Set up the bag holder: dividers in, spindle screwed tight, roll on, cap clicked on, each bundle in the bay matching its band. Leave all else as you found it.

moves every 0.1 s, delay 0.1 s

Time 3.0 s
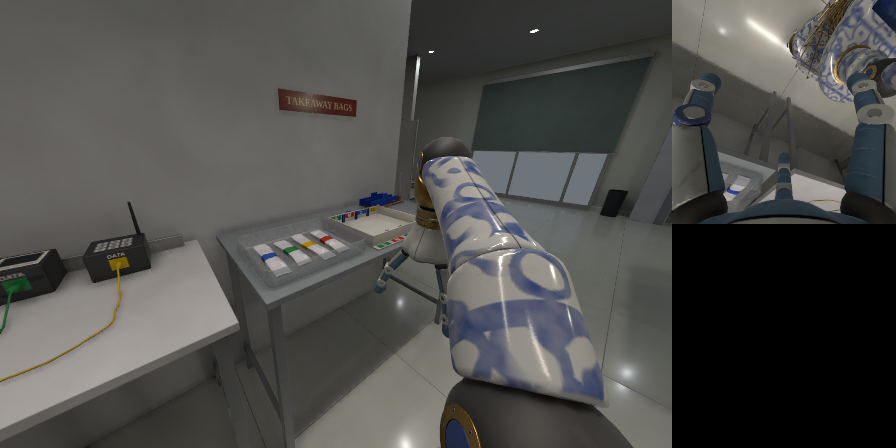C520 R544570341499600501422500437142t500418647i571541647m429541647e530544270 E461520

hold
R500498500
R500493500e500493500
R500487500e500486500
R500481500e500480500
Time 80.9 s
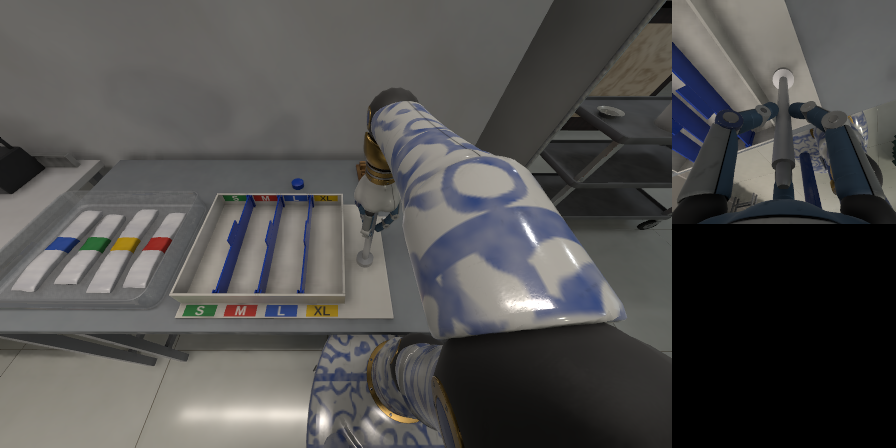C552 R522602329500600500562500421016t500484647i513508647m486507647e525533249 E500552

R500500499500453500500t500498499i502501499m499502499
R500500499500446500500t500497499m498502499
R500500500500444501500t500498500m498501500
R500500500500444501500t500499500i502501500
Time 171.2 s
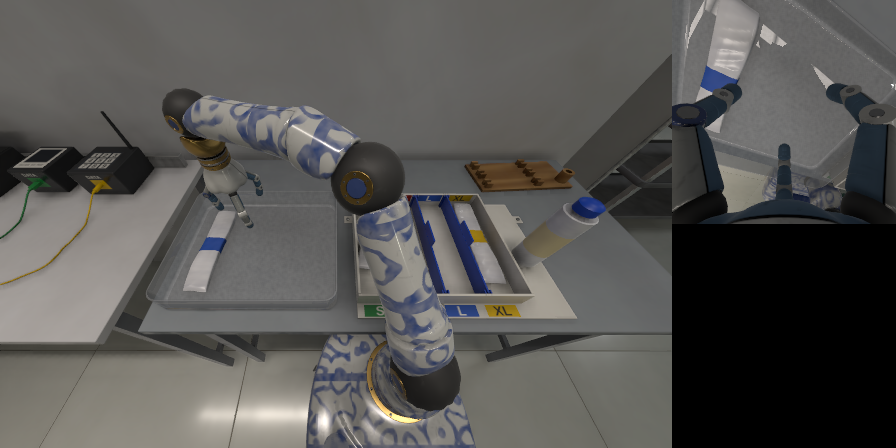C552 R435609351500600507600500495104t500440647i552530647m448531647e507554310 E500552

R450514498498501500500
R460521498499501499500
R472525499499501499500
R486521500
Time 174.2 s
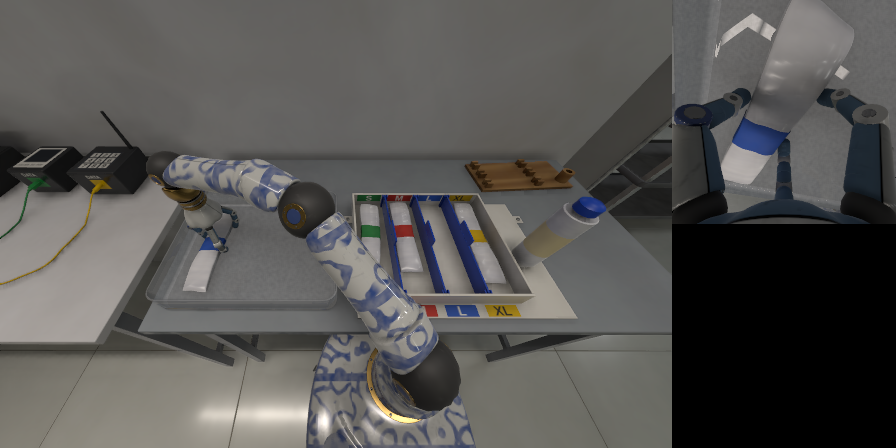C552 R416637349502600504600498492080t500451647i542524647m459524647e489572314 E500552

Rt500503500i497498500m503499500
R500498500t500501500m501499500
R500493500t500505499i494496499m506496499
R500486500t500506499i493495499m507496499
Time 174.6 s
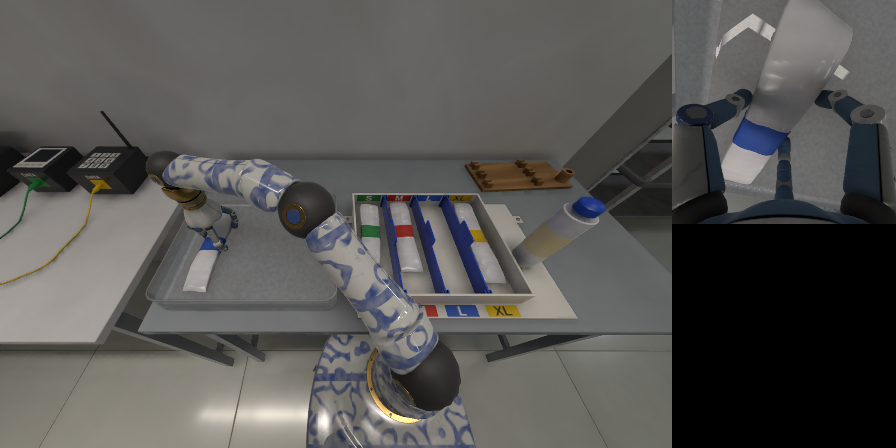C552 R416636349502600504600498492076t500452647i540523647m462522646e489572314 E500552

R501475500t500506499
R501466500t500507499i494495499m505497499
R500467500i494495499
R500475500
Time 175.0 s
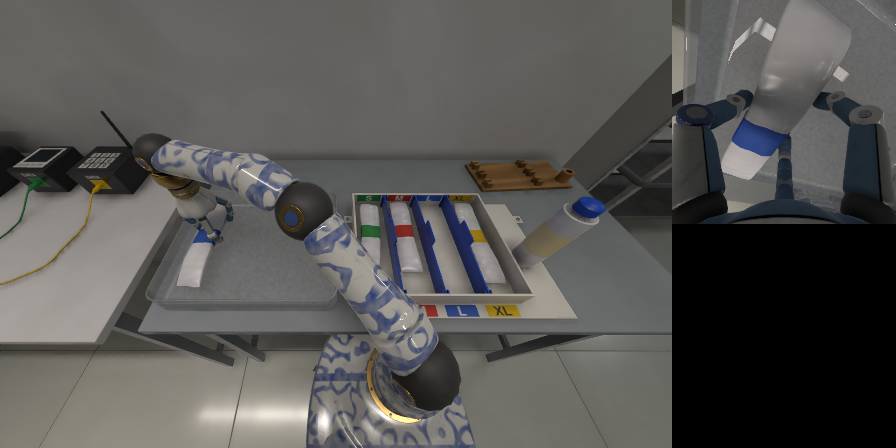C552 R416624349502600504600498492069t500454646i536523646m468520646e488570311 E500552

R500485500t500507499
R500491500m503497500
R500496501m502497500
R500498501t500506500i496495500
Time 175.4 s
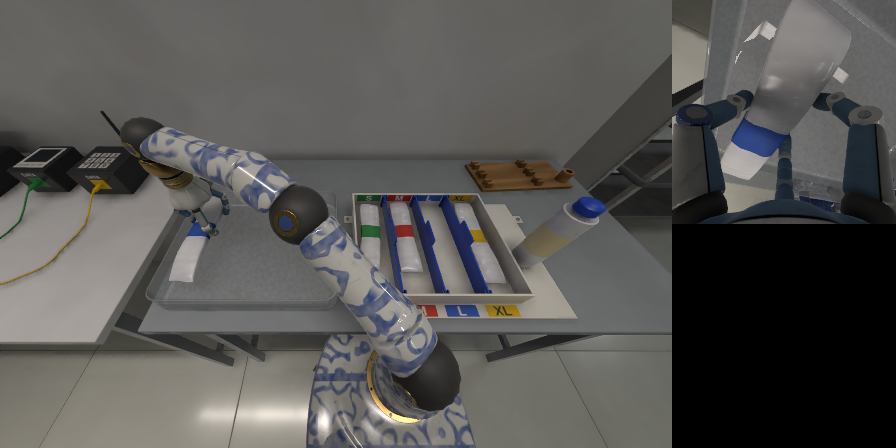C552 R416619349502600504600498492068t500454646i536523646m468520646e486571310 E500552

Rt500505500i497496500m500498500
Rt500504500i498496500m500499500
Ri498497499m499499500
Ri499497499
R500498499t500504500i499497500m499499500
R500493499t500505500i497496500m501498500
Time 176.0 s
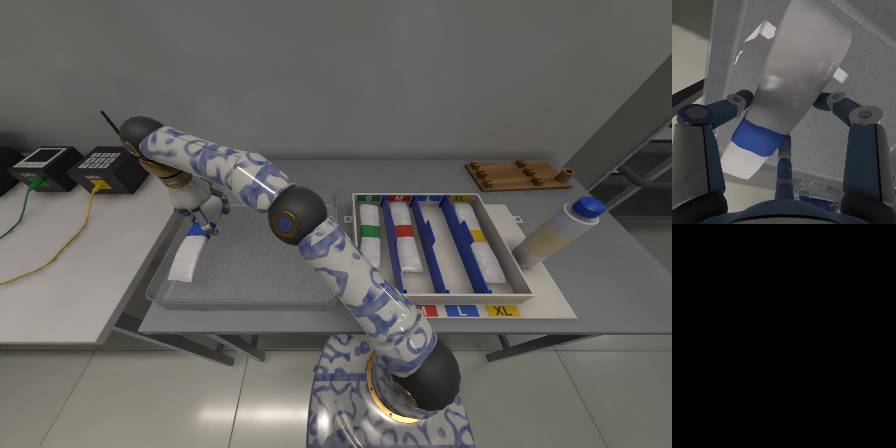C552 R416619349502600504600498492070t500454647i537524646m467520646e486571310 E500552

R502485500501500502500t500507499i494494499m503497499
R508473500502500504500m504497499
R517462500503500505500t500506499i496495499m502498499
R532464501502500504500t500505499i497496499m501498500e542463500
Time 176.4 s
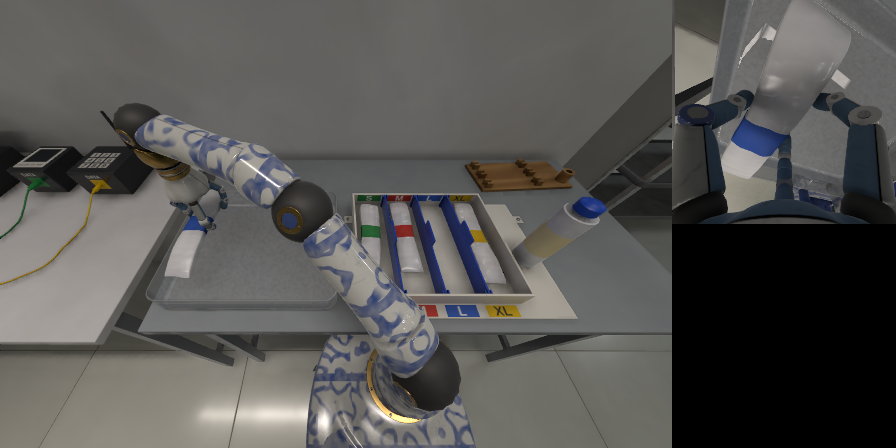C552 R419609349498600507600503492068t500454647i536523646m468520646e491564309 E500552

R545473502502499503500t500504500i498496500m500499501e554459499
R555484502i499497500m499499501e558460493
R557492500501500500500t500504500m499499500e554465486
R557497501501500499500t500503500
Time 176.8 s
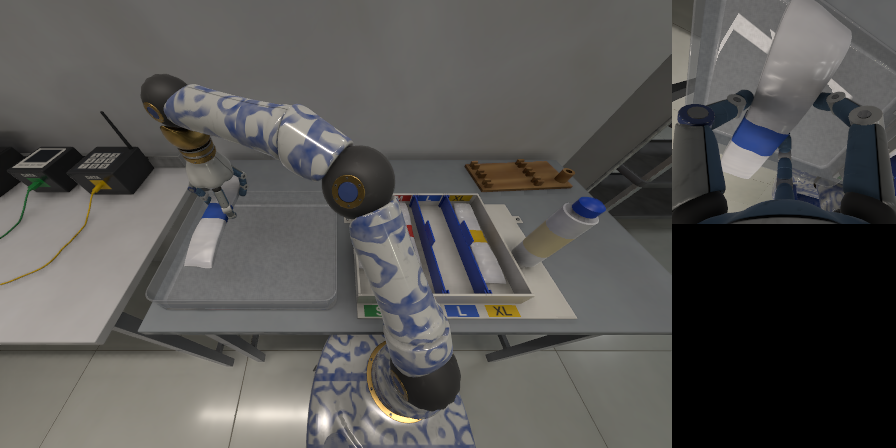C552 R440601349495599509600506493070t500454647i537524647m467521647e514547306 E500552

R557498502i499497500
R557498501500499499500m499499500
R558498501500499498500t500505499i497496499m501498499
R558499502t500506499i496495499m502498499
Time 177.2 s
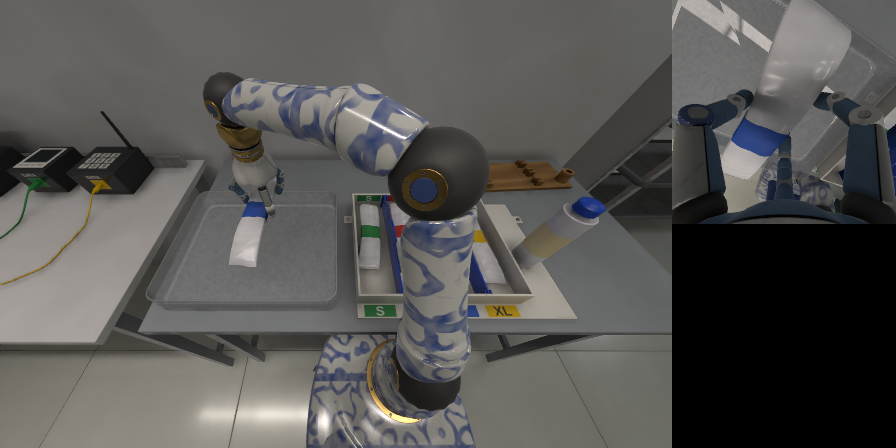C552 R464601350496599511600505494070t500454647i537524647m467520646e530537293 E500552

R557499502500499499500i495495499m502497499
R557498502500499499500i497496499m501498500
R557498501501500499500t500504499m500499500
R557498502501500498500i498497500
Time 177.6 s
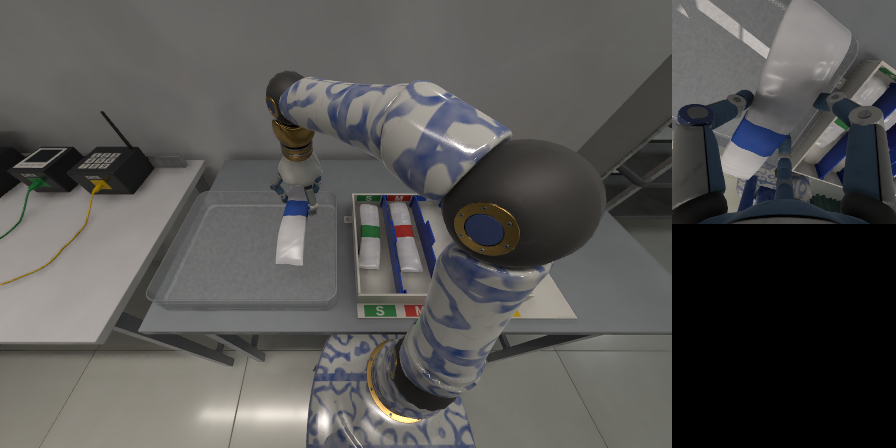C552 R485601351496599512600505495069t500454647i536523646m467520646e535533281 E500552

R557498502i499497500m499499500
R557499502t500505500i498496500m501498500
R557499502500499499500t500506500i496495500m502497500
R557498501501499499500i495494499m503497499
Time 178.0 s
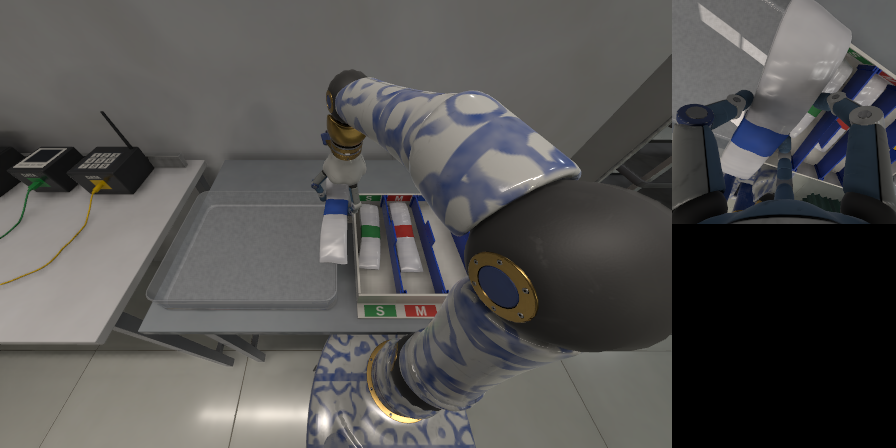C552 R509600351497599513600504495070t500454647i537524647m467520646e535531267 E500552

R557498501i496495499m502498499
R557499502501500498500t500505499i497496499m501498499
R557499502t500504499i498496499m500499500
R556498502501499498500i499497500m499499501
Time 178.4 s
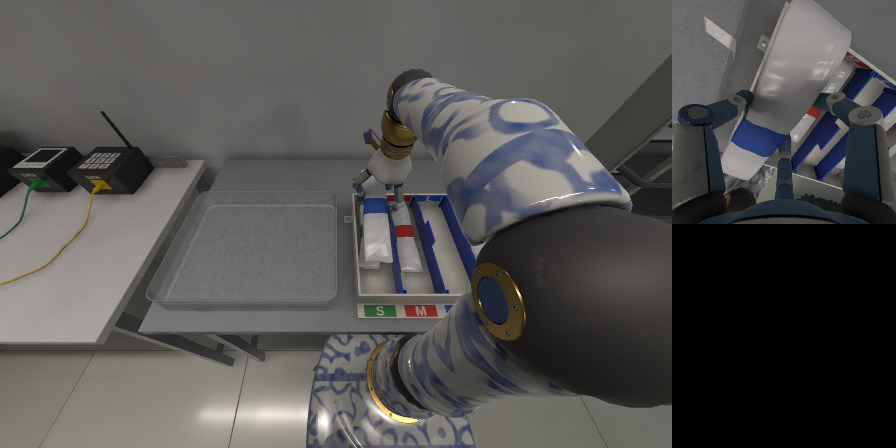C552 R536600352498599515600503496069t500454647i536523646m467520646e534531262 E500552

R556498502
R557499502t500505500i497496500m501498500
R557499502501500499500
R557500502
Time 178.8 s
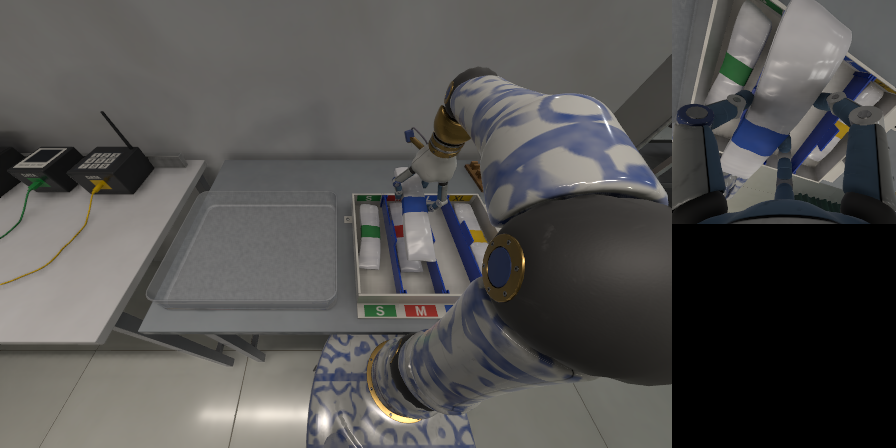C552 R559599353499599516600502498070t500454647i536524647m467520647e538531265 E500552

R555503502501499499500t500504500i498496500m500499500
R548511501
R538518501501500498500i499497500m499499500
R521519500t500503500
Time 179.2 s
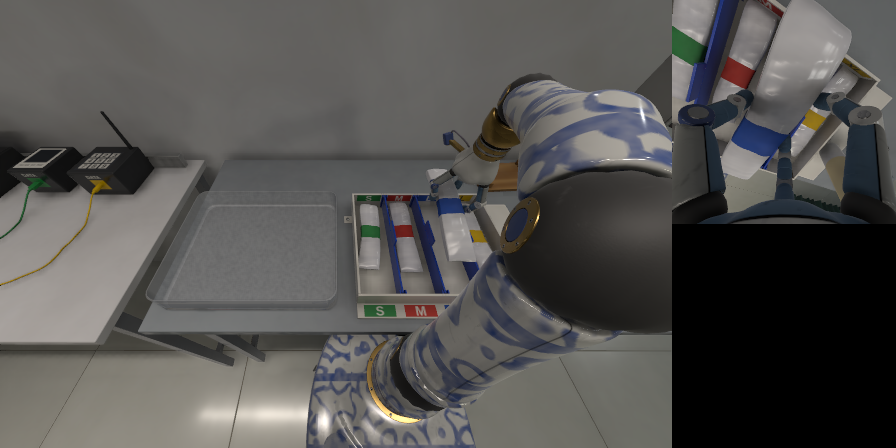C552 R578602353499599517600501498070t500454647i537524647m467520647e543531269 E500552

R507515500500500499500
R501509500
R500505500t500504499
R500502500i498496499m500499499
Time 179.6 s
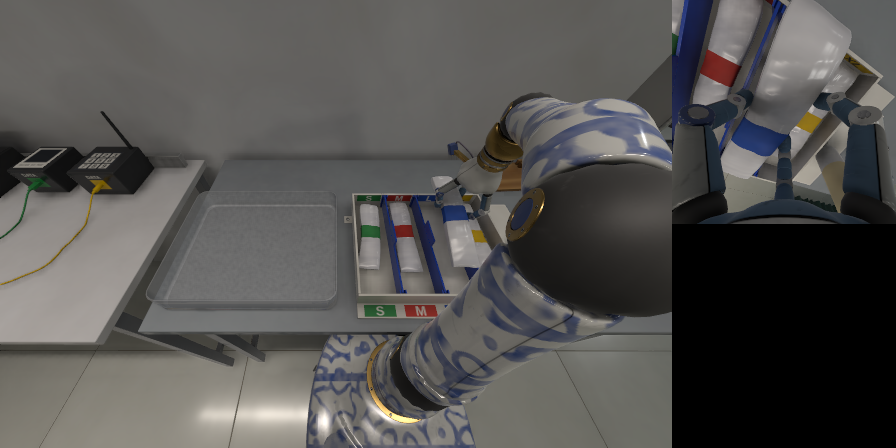C552 R582608353500599517600500498070t500453647i537524647m467520647e545531272 E500552

hold
hold
R499505500m501499500
R500512500t500507499i495494499m504497499
R500521500t500508499i494494499m504496499
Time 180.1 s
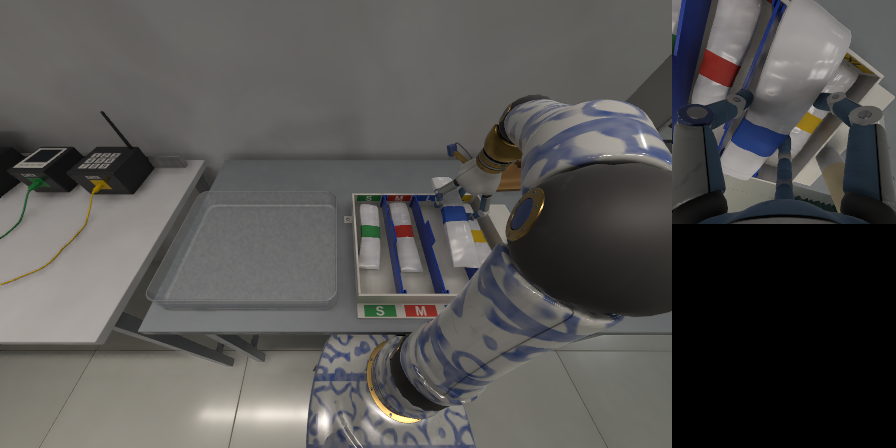C552 R582609353500599517600500498070t500454647i536524646m467520646e545531272 E500552

R500526500
R499526500t500506499i496495499m502498500
R498521500t500505499i497496499m501498500
R498516500t500504500i498496500m500499501
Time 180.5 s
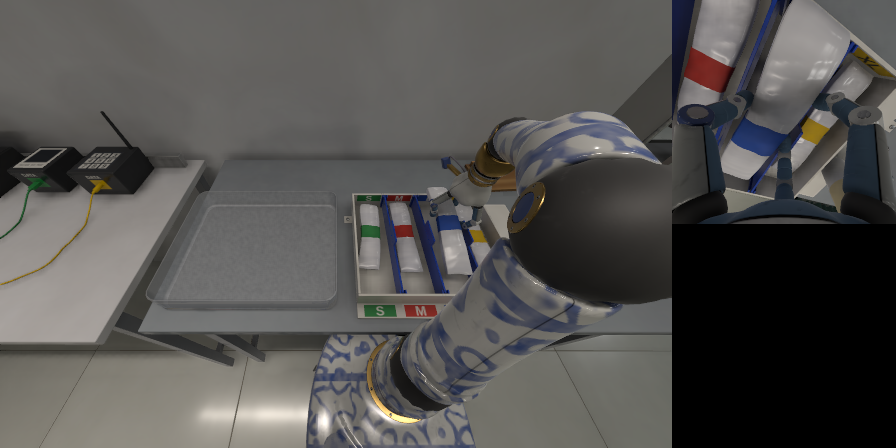C552 R582620353500599517600500498068t500454647i536523646m468520646e547532274 E500552

R498512499i499497500m499499500
R500507500t500504500
R500504500m499499500
Rt500503500i499497500
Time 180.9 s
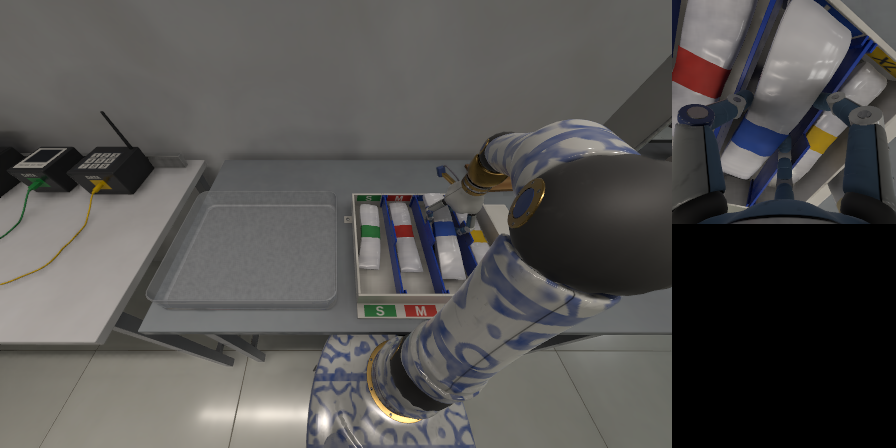C552 R581624353500599517600500498070t500454647i536524647m467520646e548532275 E500552

hold
hold
Ri500497500m498500500
Rt500500499i503499500m495502500
Rt500497500i506501500m491504500
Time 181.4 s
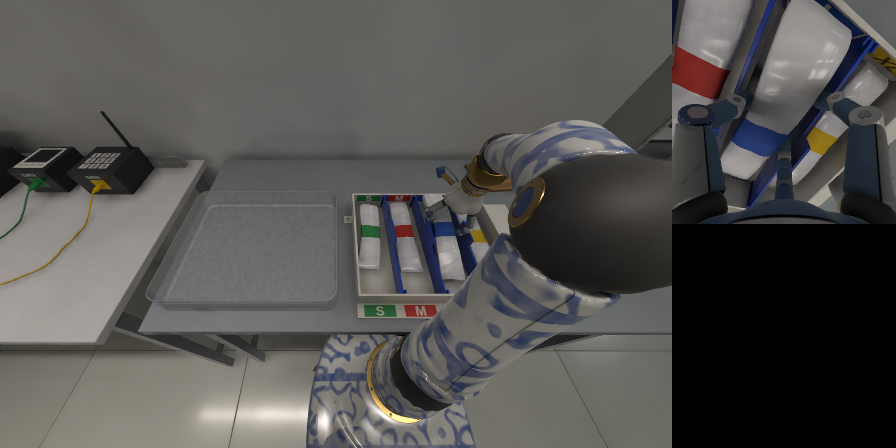C552 R581625353500599517600500498072t500453647i538524647m465521647e548532275 E500552

Rt500497500i506501500m491504500
Rt500497500i505502500m492503500
Rm497502500
Rt500499500
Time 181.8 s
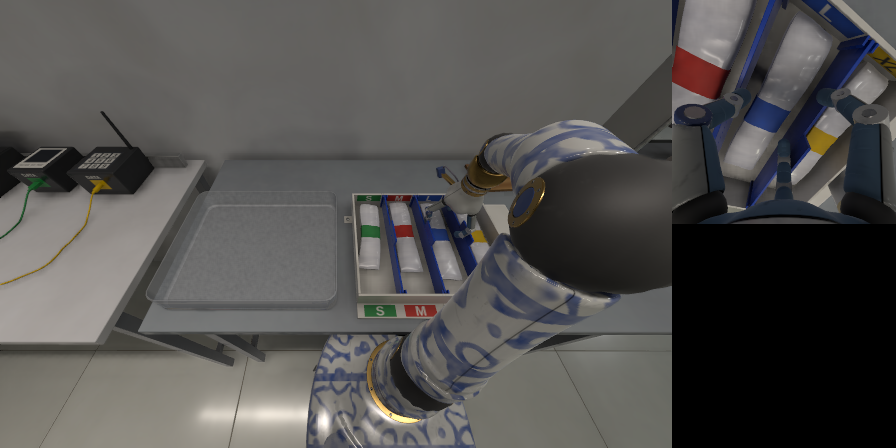C552 R581625353500599517600500498084t500450647i543525647m456525647e548532275 E500552

hold
R500497500
R500493501
R500486501t500494500i505503500m495503500
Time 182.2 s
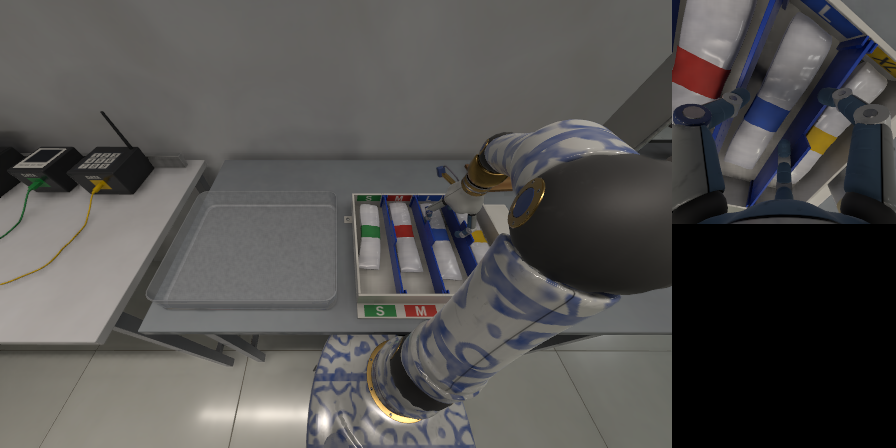C552 R581623354500599517600500498085t500449647i544525647m456525647e547532275 E500552

R500480502t500491500i508505500m492505500
R498470502501500500500t500496500i504502500m496502500
R495460502502500500500t500498500i502501500m497501500
R490452502504500500500i501500500
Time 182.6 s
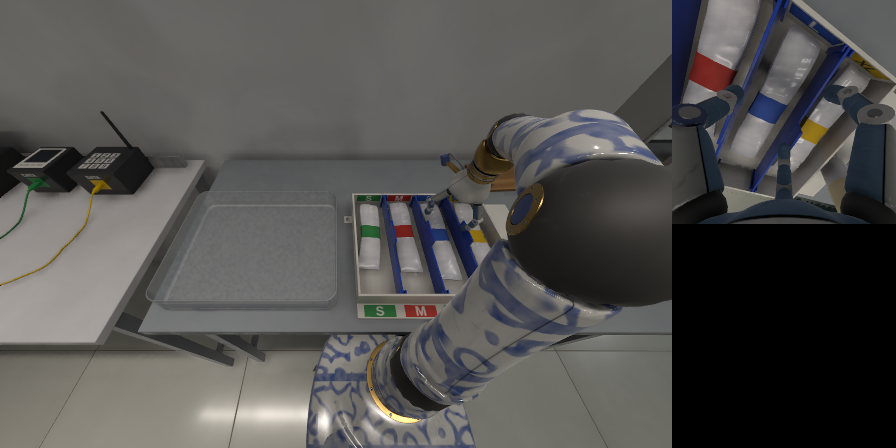C552 R580611354500598519600500498098t500443647i549529647m451529647e545531272 E500552

R485448502505500500500
R482447502506500500500
R481446502507500500500
R482450502506500501500
